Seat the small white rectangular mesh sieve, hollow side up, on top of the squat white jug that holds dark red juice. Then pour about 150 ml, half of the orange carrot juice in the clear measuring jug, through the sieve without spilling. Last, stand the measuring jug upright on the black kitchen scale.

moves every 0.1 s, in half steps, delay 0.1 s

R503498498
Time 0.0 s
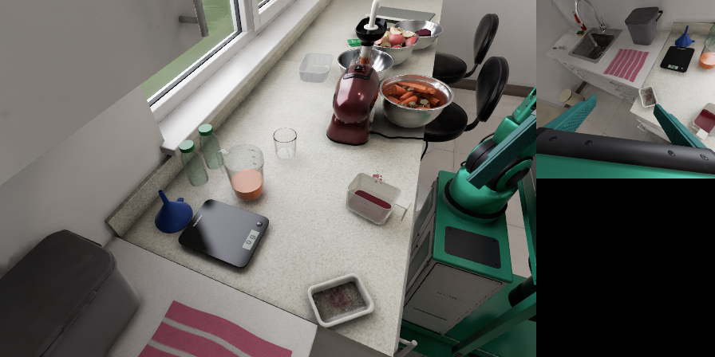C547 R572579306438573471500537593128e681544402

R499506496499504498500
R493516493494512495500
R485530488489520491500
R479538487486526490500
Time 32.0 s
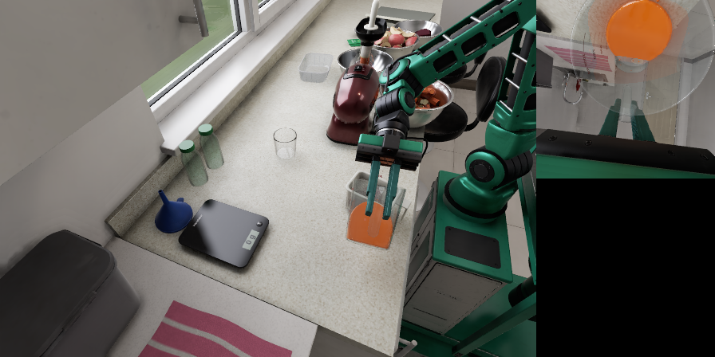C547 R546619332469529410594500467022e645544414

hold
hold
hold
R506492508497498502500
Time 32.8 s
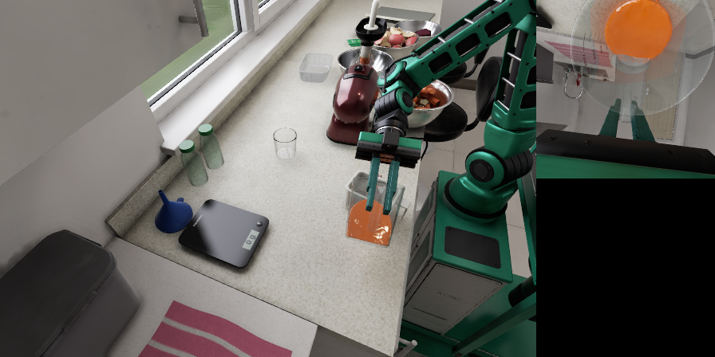C547 R547618336468522408595501467022e643545420

R510476515486500505500
R507476514488500503500
R510478510491498504500
R508480512489500505500
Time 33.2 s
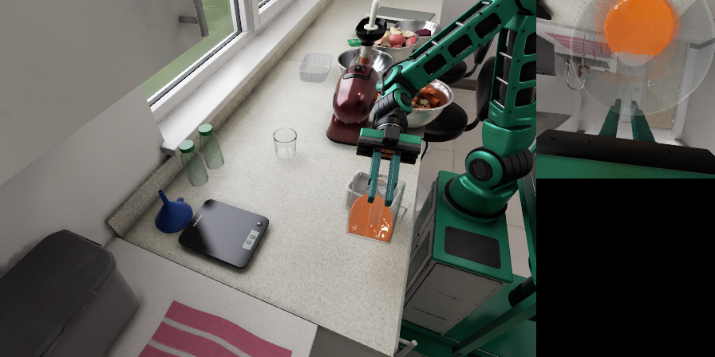C547 R548615338468514406595501467022e642546426

R508480512489500505500
R508484509492500503500
R507486507494500502500
R507486507494500502500
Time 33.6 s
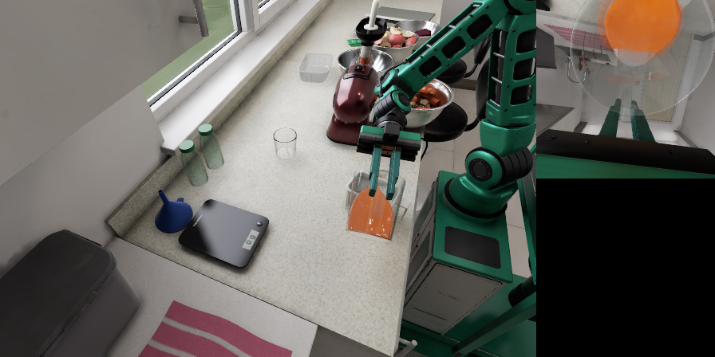C547 R549612340467506406595501467022e640548432

R506488505494500502500
R506488505
R505490504497500502500
R505490504497500502500
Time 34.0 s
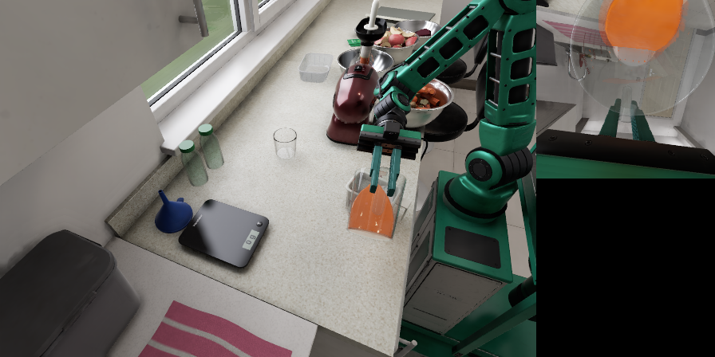C547 R549611342467503406595500467022e639549434

R505490504494500502500
R507490503
R505492504497500502500
R507492503
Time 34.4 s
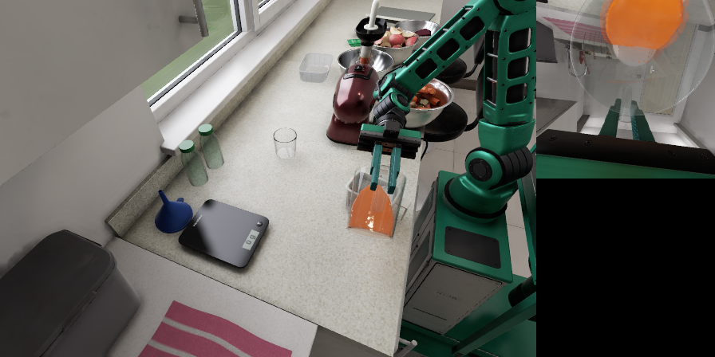C547 R549610342467500405595500467022e638550436

R505492504498500501500
R507490503498500501500
R505492504497500502500
R504492502
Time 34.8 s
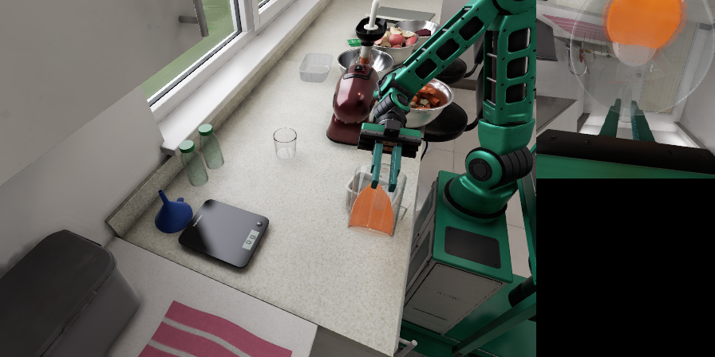C547 R550609343467498405595501467022e638550437

R502492503496500501500
R506492501
R505494504
hold
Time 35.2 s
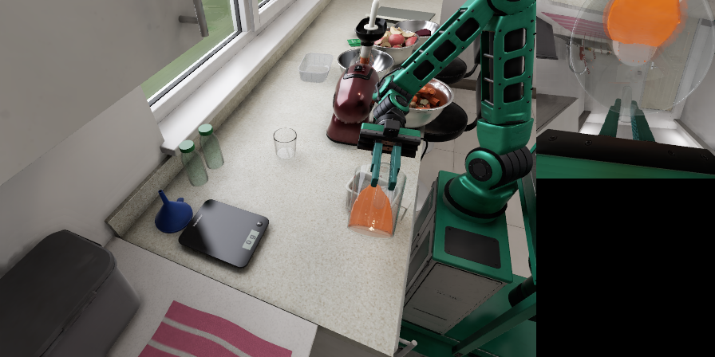C547 R550609344467496406595500467022e637551439

R503494501
hold
hold
hold
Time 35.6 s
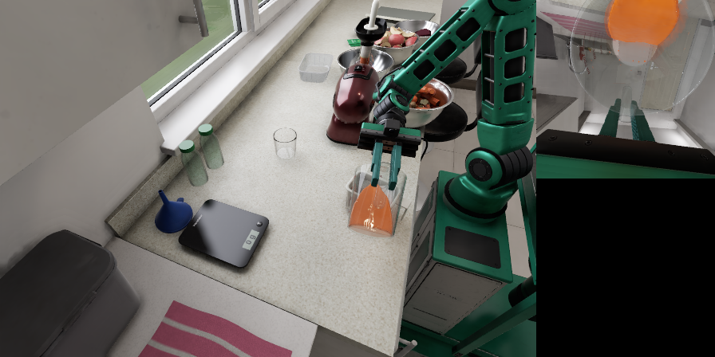C547 R550608344467496406595500467022e637551439

hold
hold
hold
hold
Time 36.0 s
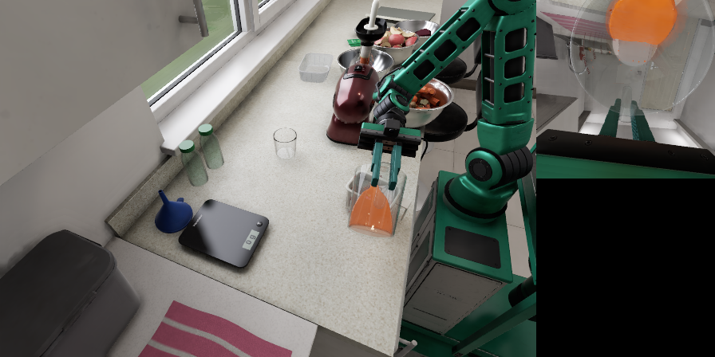C547 R550608344467496406595500467022e637551439

hold
hold
R506494501498500501500
hold
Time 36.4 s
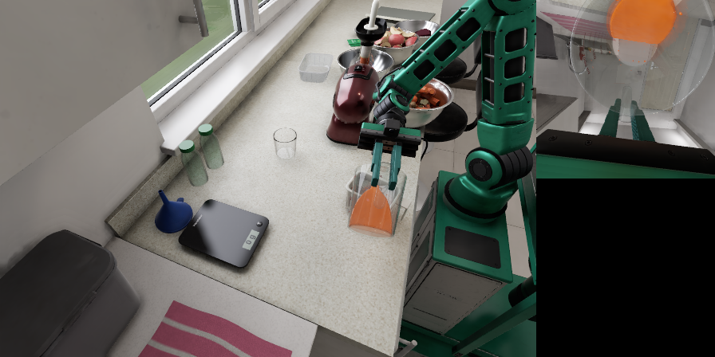C547 R550608344467496406595500467022e637551439

R504492502498500501500
hold
R504492502498500501500
hold
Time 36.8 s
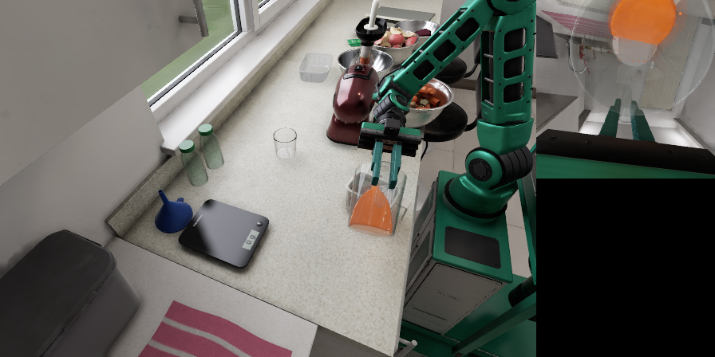C547 R550608344467494406595500467022e637552440

R504494502498500501500
R506494501498500501500
R505494504497500502500
hold
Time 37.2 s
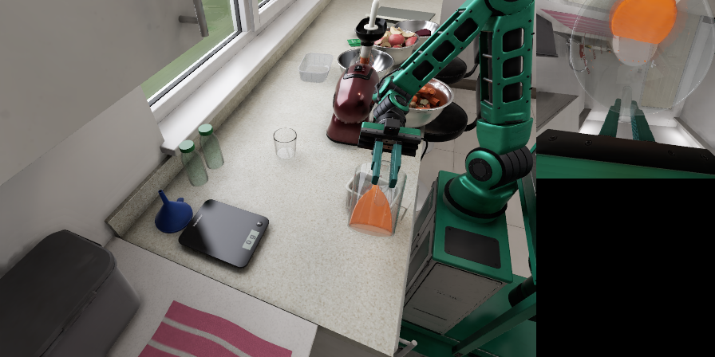C547 R550608344467493406595501467022e637552441

R504494502
hold
R502500492504500499500
R498510482512500497500
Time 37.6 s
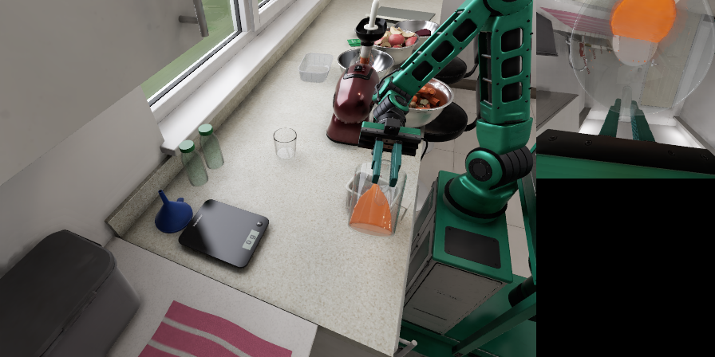C547 R550607345468493406595501467022e636553442

R495522472522500493500
R493530468528500491500
R493536464530500491500
R491536465532500490500
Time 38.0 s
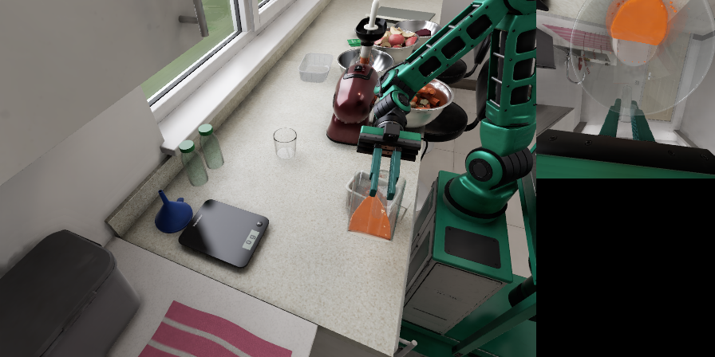C547 R548613339468509406595500468022e640548431

R490532461534500489500
R488524457535502488500
R486520454538502489500
R481520457537502490500
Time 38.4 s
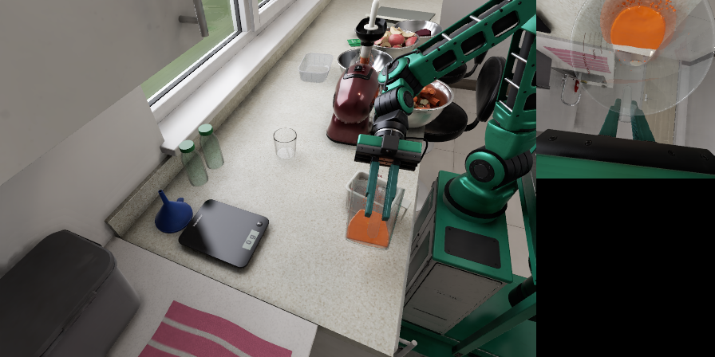C547 R545620331470534411595500468022e645544414

R453520474534506489500
R422520495530510487500
R400518512525512488500
R390518519522512490500
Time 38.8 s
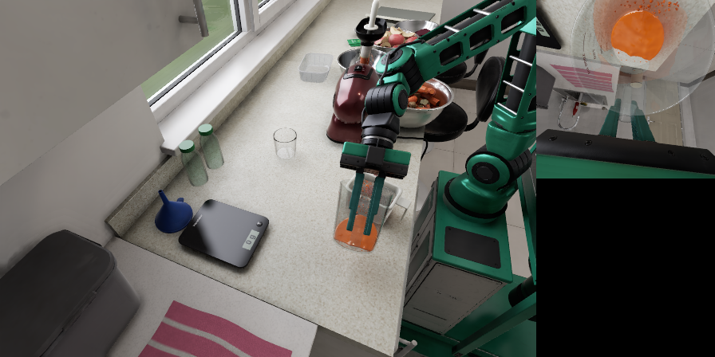C547 R533625327471557423594499465022e643544411

R391518521519512489500
R388520523519514489500
R389520522519514489500
R392518522520514491500
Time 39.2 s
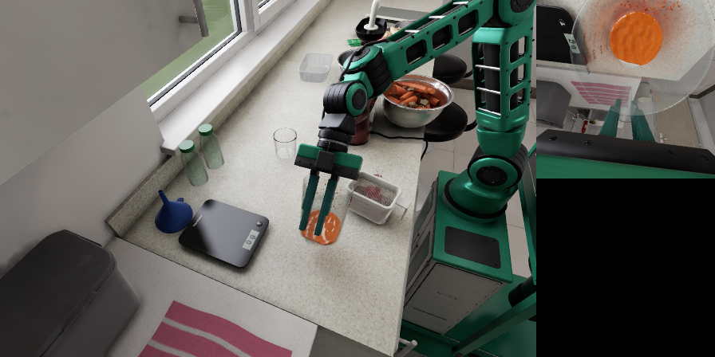C547 R507630332470570435590497456022e618552421

R388520523522514490500
R389518522520514491500
R389520522520512491500
R389520525520512491500
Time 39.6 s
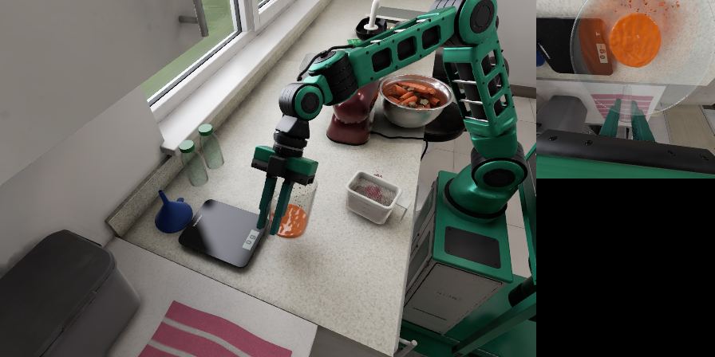C547 R487634336471580447586497449022e604559417

R388520523520514491500
R392518522520514491500
R400518520519512492500
R412520516515510494500
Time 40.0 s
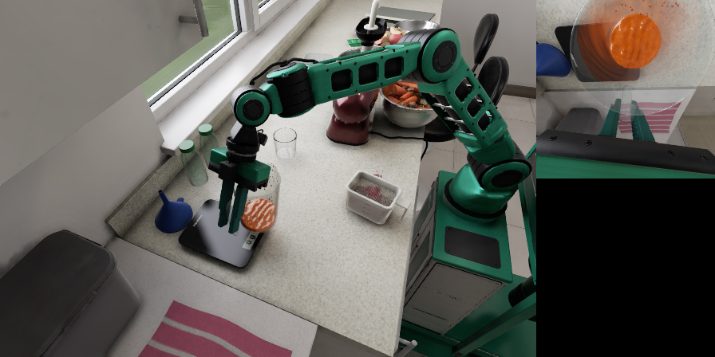C547 R461638341474589462581498441022e580576399

R426526512512508497500
R438540505509504496500
R453544503
R470540501
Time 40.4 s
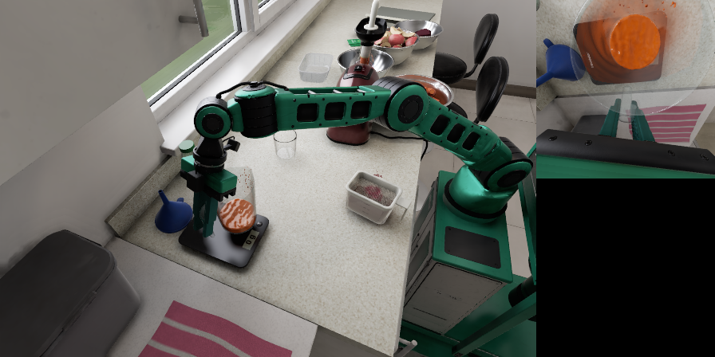C547 R447646342476592469578499438022e566595386

R487524502
R500512500
hold
R509498503502500499500
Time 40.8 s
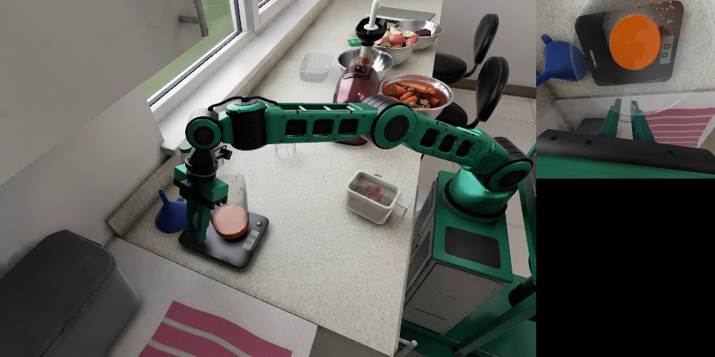C547 R444649342475592469578500438022e563600385

R509498503503500498500
R511500502
R513500501
hold
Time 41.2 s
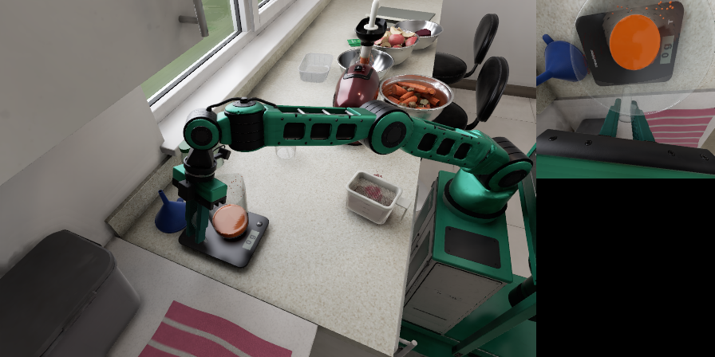C547 R444649342476592469578500438022e562602384

hold
hold
hold
hold
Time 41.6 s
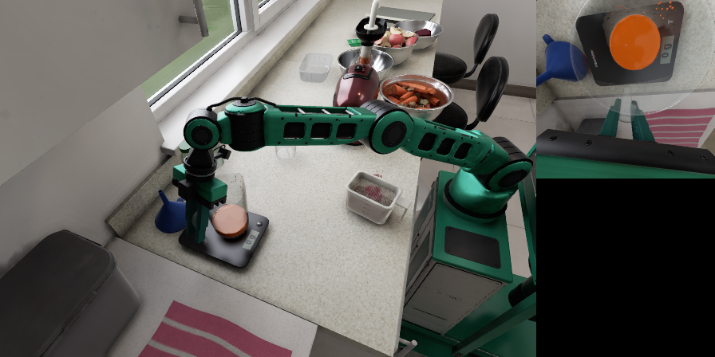C547 R444649342476592469578500438022e562602384

hold
hold
hold
hold
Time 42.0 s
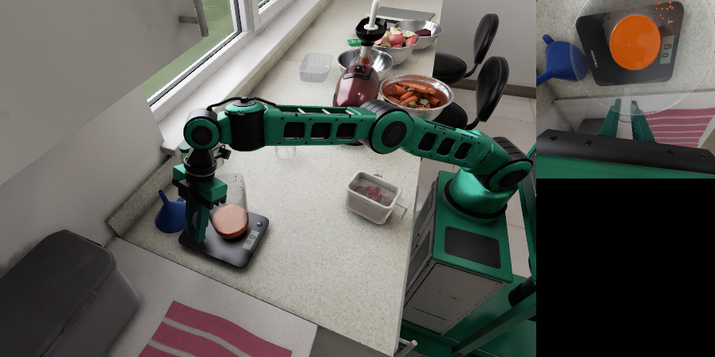C547 R444649342476592469578500438022e562602384

R513502501
R513506501
R511508502
R511508502
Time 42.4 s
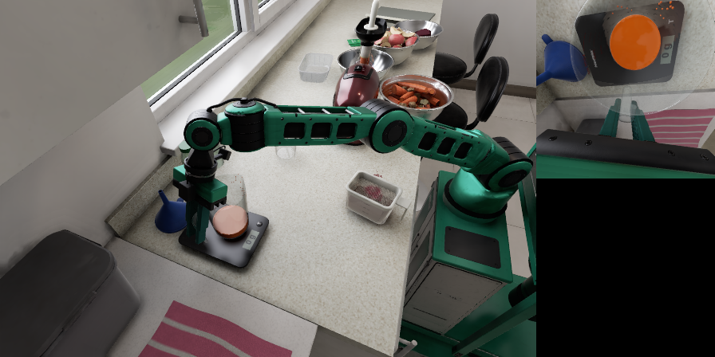C547 R444650342476592469578500438022e562602384

R511508502
R511506502501502502500
R511504502
hold
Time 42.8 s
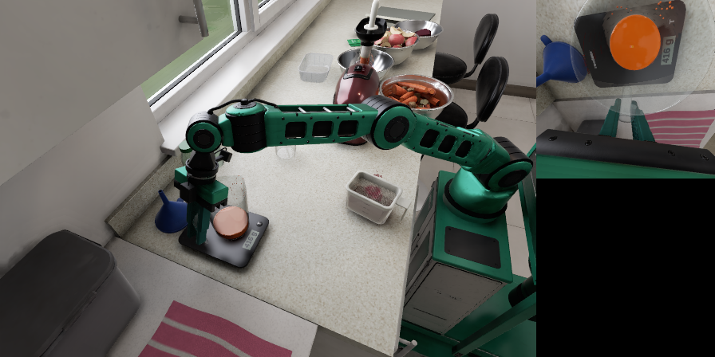C547 R444651342475592470578500437022e563599385

hold
R507498500500500500500
hold
hold
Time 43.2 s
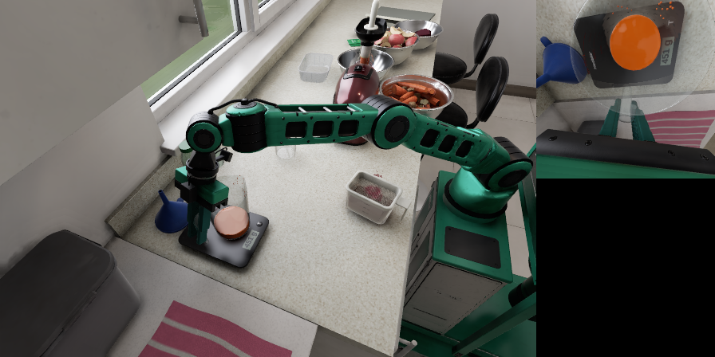C547 R444651342476592470578500437022e563600385

hold
hold
hold
hold
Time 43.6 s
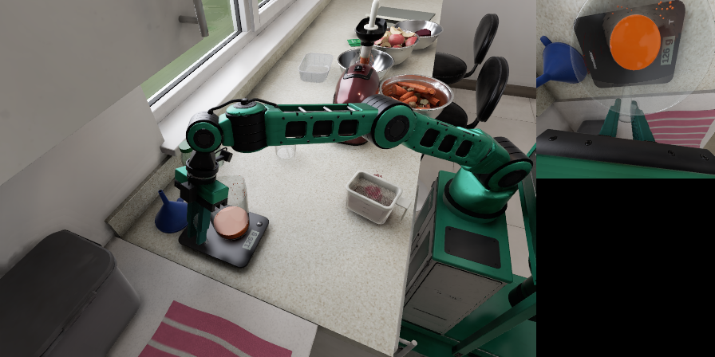C547 R444651342475592470578500437022e563600385

hold
hold
hold
hold
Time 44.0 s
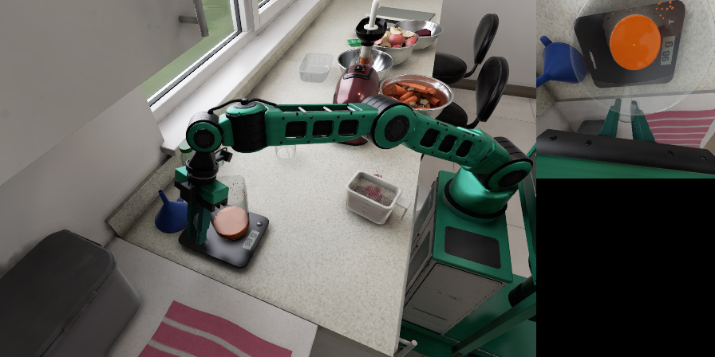C547 R444651342475592470578500437022e563600385

hold
R510500500500500500523
hold
hold
